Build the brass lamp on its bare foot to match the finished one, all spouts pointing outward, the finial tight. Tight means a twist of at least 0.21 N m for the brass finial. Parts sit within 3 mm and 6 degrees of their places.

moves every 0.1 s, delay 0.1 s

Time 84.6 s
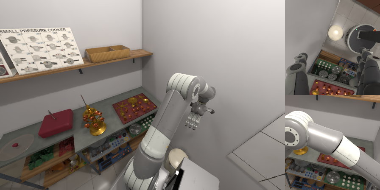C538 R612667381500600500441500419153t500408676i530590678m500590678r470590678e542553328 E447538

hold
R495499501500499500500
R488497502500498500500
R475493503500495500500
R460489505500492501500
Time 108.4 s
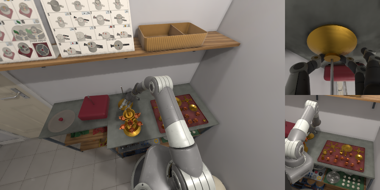C551 R455714400443582504488497401042t500465676i530596675m500530678r470602673e526587334 E518550

R501486499
R502486500m500468487r500497501
R502486500
R503488499r500497501
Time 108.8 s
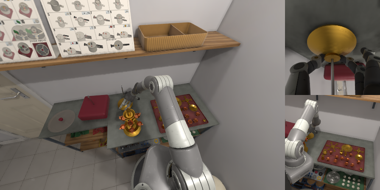C551 R455712400443582505488498401042t500465676i530595676m500531678r470598675e526586334 E518550

R505481498
R505482498
hold
hold
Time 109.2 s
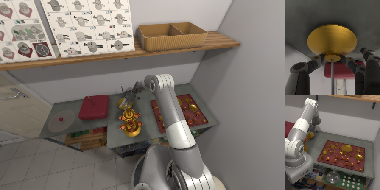C551 R455709400443582505488498401042t500465676i530595676m500531678r470596676e526584333 E518550

hold
R502490499
hold
hold
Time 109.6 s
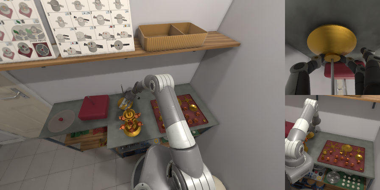C551 R455710400443582505488498401042t500465676i530595676m500531678r470596676e526584333 E518550

hold
hold
hold
R503490498
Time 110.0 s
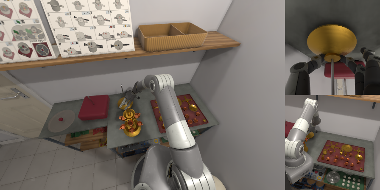C551 R455710400443582505488498401042t500465676i530595676m500531678r470596676e527584333 E518550

R504489498
R504489498
hold
hold
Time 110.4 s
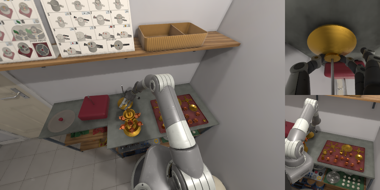C551 R455709400443582505488498401042t500465676i530595676m500531678r470596676e527583333 E518550

R504491498
R507491498
R511491498
R515490498
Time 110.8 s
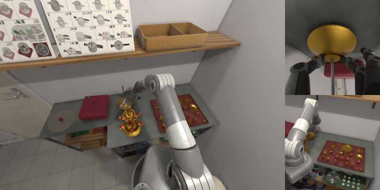C551 R457709400443582505488498401042t500465676i530595676m500531678r470596676e528583333 E518550

R519490496
R522490495
R526491495
R529491494e521493502
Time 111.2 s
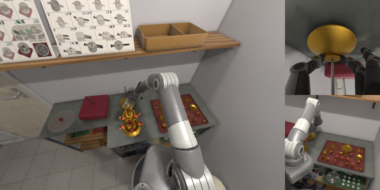C551 R464709399443582505488498401042t500465676i530595676m500531678r470596676e533580333 E518550

R532492492
R532491490
R530490489
R529491488
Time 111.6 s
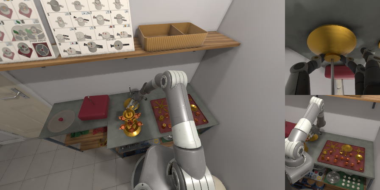C551 R476709396443582506488498401042t500465676i530595676m500531678r470596676e543577332 E518550

R529492487
R529491486
R528491484
R527492483
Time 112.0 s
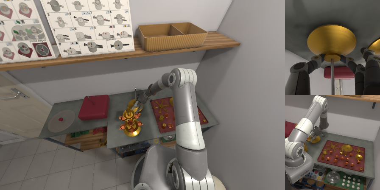C551 R488709391443582506488498401042t500465676i530595676m500531678r470596676e551573331 E518550

R526492482e522493495
R526492481e522493494
R525491480
R524491480
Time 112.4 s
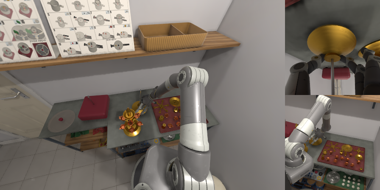C551 R499709384443582505488498401042t500465676i530595676m500531678r470596676e560569328 E518550

R520491481
R517492483
R514492487
R511493489
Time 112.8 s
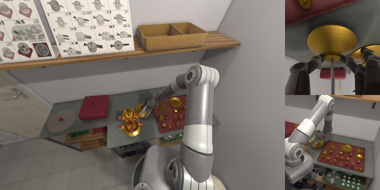C551 R507709377443582506488498401042t500465676i530595676m500531678r470596676e566567326 E518550

R508492492
R506492494
hold
hold
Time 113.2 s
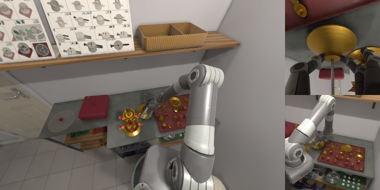C551 R509709374443582505488498401042t500465676i530595676m500531678r470596676e568566325 E518550

hold
hold
hold
hold
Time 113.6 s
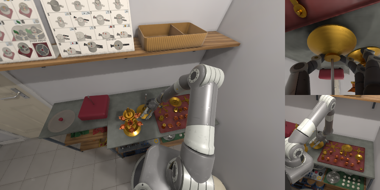C551 R509709374443582505488498401042t500465676i530595676m500531678r470596676e568566325 E518550

hold
hold
hold
R502492499
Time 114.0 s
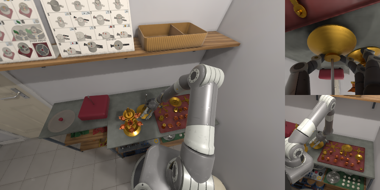C551 R509709374443582505488498401042t500465676i530595676m500531678r470596676e568566325 E518550

hold
hold
R503494498
R504496499
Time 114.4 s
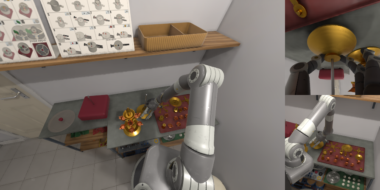C551 R509709374443582505488498401042t500465676i530595676m500531678r470596676e568567325 E518550

R505497499
R504497499
R503496499
R502495499
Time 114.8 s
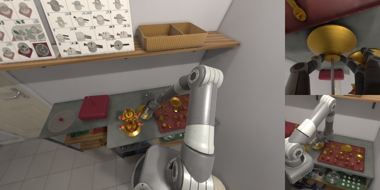C551 R510712374443582505488498401043t500465676i530595676m500531678r470596676e568568326 E518550

R502494499
R502494498
R502494499
R502495499
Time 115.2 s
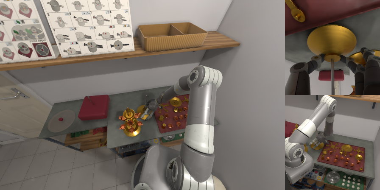C551 R510713374443582505488498401042t500465676i530595676m500531678r470596676e569569327 E518550

R502495499
R502495498
R503495498
R503496498
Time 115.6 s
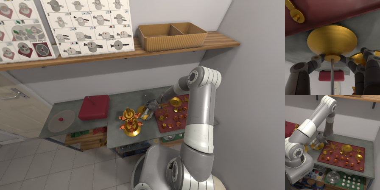C551 R510714374443582505488498401042t500465676i530595676m500531678r470596676e569570327 E518550

hold
hold
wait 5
R500502498t500511497m500483495
R501501498t500501500m500499500
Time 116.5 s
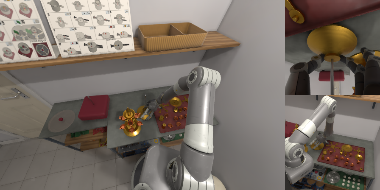C551 R509714375442582505488497401043t500465676i530595676m500531678r470596676e568571328 E518550

R501500498t500498500m500501500
R501499498t500498500m500503500
R501498498t500497500m500503500
Rt500493500i500508496m500509500r500508496
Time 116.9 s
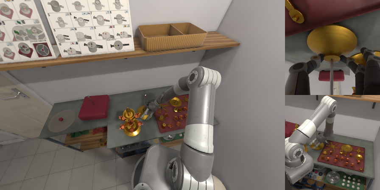C551 R509714375442582505488498401049t500461676i530595676m500533678r470596676e569570328 E518550

R500499499t500484499i500517491m500516500r500517491
R501498499t500476499i500522486m500522500r500519488
R504493499t500474499m500525500r500516489
R510487499500499500500t500476500i500513490m500526500r500512490
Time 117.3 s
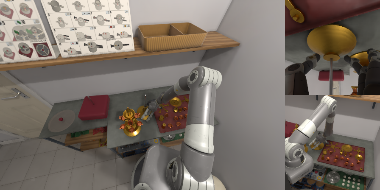C551 R510712374443582505488498401092t500440676i530615664m500556679r470615665e569569327 E518550

R519477500500496499500t500473500i500509493m500527500r500509493
R528469502500491499500t500483500m500521499r500506495e500480486
R533470507500481498500t500490500m500512499e499488492
R539475512500472496500t500494499i500501499
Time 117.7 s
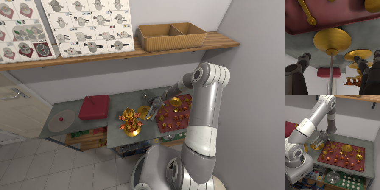C551 R521701376444583498503499400143t500417676i530624658m500584678r470624657e569562323 E518550

R542479516500466495500t500494499
R546482519501461494500t500496500
R550484522502456494500t500499500
R554488525503452494500
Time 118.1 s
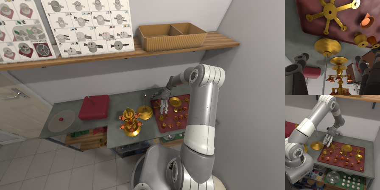C551 R542692383460587472558500418149t500412676i530624657m500585678r470625657e567568327 E518550

R556492527505450494500
R557496527506449495500
R557499527507448496500
R557506527507448498500
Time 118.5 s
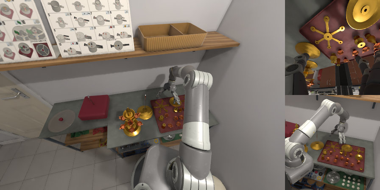C551 R567690395493592462598500482148t500413676i530624657m500585678r470625657e567580333 E518550

R557512527507449499500
R555521525506451500500e513516503
R550528522506454501500e519515501
R536536515505466501500e516516502
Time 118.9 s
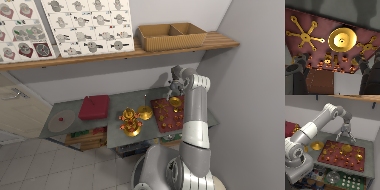C551 R591698406516596475585500553148t500413676i530624657m500585678r470625657e572588335 E518550

R521538509503480500500e510519504
R508531505502491499500
R503521502
R501510500501499500500
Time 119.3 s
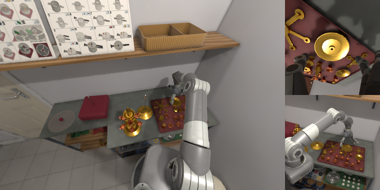C551 R597711408520596480574499568148t500413676i530624657m500585678r470625657e575595337 E518550

hold
R500500500
hold
hold
hold
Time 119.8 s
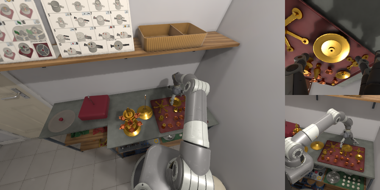C551 R597712408519596481573499568148t500413676i530624657m500585678r470625657e575595337 E518550

hold
hold
hold
R500501501
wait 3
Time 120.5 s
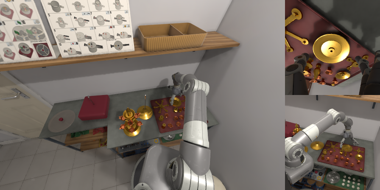C551 R597713409519596481573499568148t500413676i530624657m500585678r470625657e575596337 E518550

R499508500
R498516500
R498520500
R500518500
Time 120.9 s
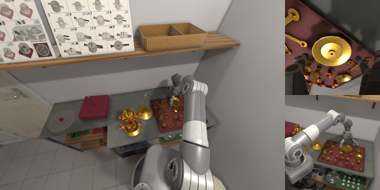C551 R596718409519596481573499568148t500413676i530624657m500585678r470625657e575600338 E518550

R500511499
hold
R500500500
hold
Rt500505500m500496500
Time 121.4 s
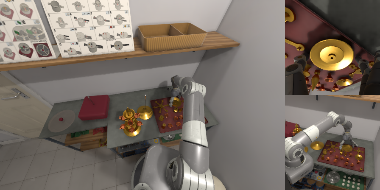C551 R596721409519596481573499568147t500413676i530624657m500584678r470625657e575602339 E518550

Rm500495500
Rt500505500m500495500
Rt500504500m500496500
Rt500504501m500496500
Rm500496500
Rt500504501m500496500
Rt500505500m500496500
Rt500505500m500501500
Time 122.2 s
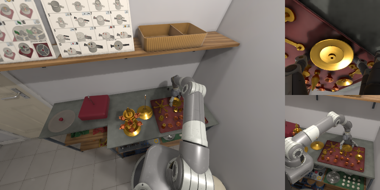C551 R596721409519596481573499568132t500419675i530624657m500575678r470625657e575602339 E518550

Rt500503501m500496501
Rt500509502i500495504m500484502r500495504
Rt500516503i500493506m500473502r500493506
Rt500519503i500492506m500471501r500493506
Rt500520503i500492506m500471501r500492506
Rt500521503i500492506m500471501r500492506
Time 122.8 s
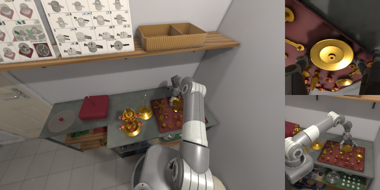C551 R596721409519596481573499568128t500420676i530617663m500572678r470618663e575602339 E518550

Ri500492505r500492506
R500500500t500520503i500492505r500492505
R500496500i500492505r500492505
R500491499i500492505r500492505
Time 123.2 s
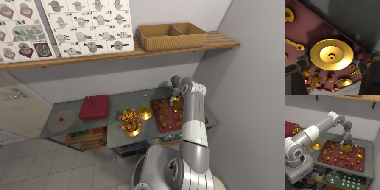C551 R596721409519596481573499568128t500420676i530612666m500572678r470608670e575601338 E518550

R500481498500501500500i500492505r500492505
R498472496500504500500i500492505r500494503
R494462488500512500500i500492505r500497501
R488454477500521500500i500491504r500499500
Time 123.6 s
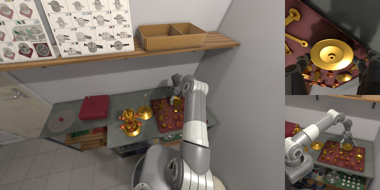C551 R595712407518596480576499565128t500420676i530603672m500572678r470599675e574591336 E518550

R483448468501530500500i500493503r500497501e502448478
R478447462501538501500
R475447461500542501500
R473447463500543501500
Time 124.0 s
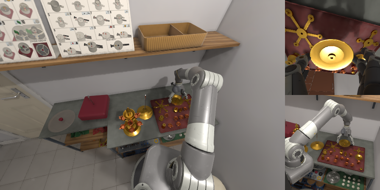C551 R587690393507597476598498521128t500421676i530596675m500572678r470596676e574567324 E518550

R470447466500544501500
R467447469500544501500
R462447473500543501500
R457448478499542501500
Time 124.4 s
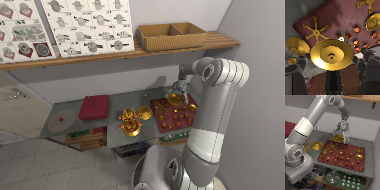C551 R573667378491597479590499456128t500421676i530596676m500572678r470596676e567546307 E518550

R452450484498540501500
R449454489498538501500e480475466
R444459495499534501500
R441464499499531502500
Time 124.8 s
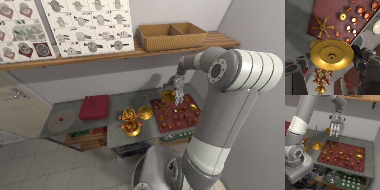C551 R552647372480597487549498413128t500421676i530596676m500572678r470596676e558534291 E518550

R437473504499527503500
R437483508499522503500
R446496509499516503500
R459508508500510502500
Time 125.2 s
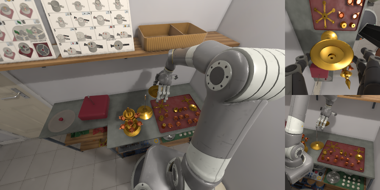C551 R525637374474596495512498401128t500421676i530596676m500572678r470596676e550532287 E518550

R478515505500505501500
R492515502
R500509500501500501500
hold
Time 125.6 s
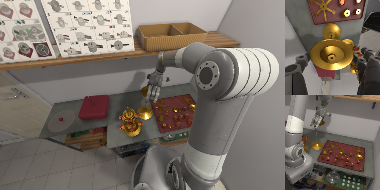C551 R517643375473596496505498400128t500421676i530595676m500572678r470596676e549533290 E518550

hold
hold
hold
hold
hold
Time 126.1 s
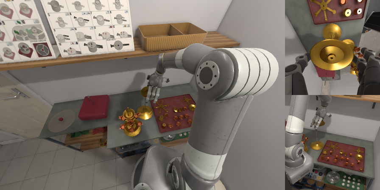C551 R517643375472596497505498400128t500421676i530595676m500572678r470596676e549533290 E518550

R492501500
R485503500501500501500
R483504499
R486505499
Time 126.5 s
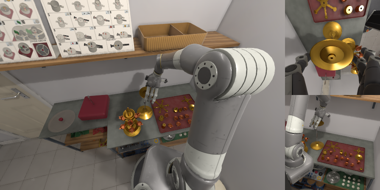C551 R512645375471596498505499400128t500421676i530595676m500572678r470596676e548533290 E518550

R492508499
R498511500
R500516500
R501520500500500502500
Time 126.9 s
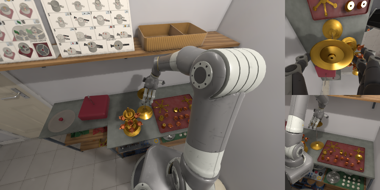C551 R509650375471596498505499400128t500421676i530595676m500572678r470596676e547535293 E518550

R502526500500500508500
R503530500500500515500e524512520
R504533500500500521500e537518526
R504533500500500524500
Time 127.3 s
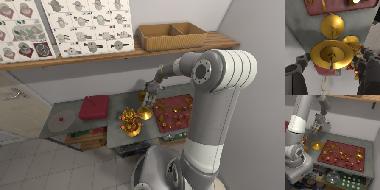C551 R510664375453588497505499400128t500421676i530595676m500572678r470596676e556540302 E518550

R502533500500500517500
R501534500
R500535500500501499500
R499536500500501494500
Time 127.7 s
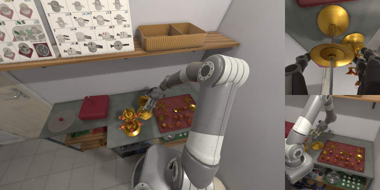C551 R510679375442581496505499400127t500421676i530595676m500572678r470596676e564550312 E518550

R499536500
R499535500501500498500
R500535500
R500534499
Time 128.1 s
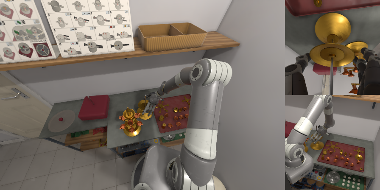C551 R510695375445584497505499400127t500421676i530595676m500572678r470596676e563558320 E518550

R500532499e508523516
R500529500e508521514
R501521500e504516510
R500512500e502510506
